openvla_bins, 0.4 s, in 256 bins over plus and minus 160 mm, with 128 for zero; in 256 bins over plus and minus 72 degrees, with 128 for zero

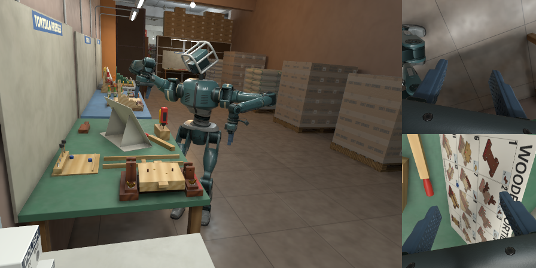R -369 -234 1603, -28 92 29, -59 8 -80, 78. L 184 49 1619, -9 96 28, -29 24 -93, 56. Base. Camera 1387, 8 -95 -29

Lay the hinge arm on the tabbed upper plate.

54 120 135 122 140 131 180 128 128 128 128 128 128 129 128 128 128
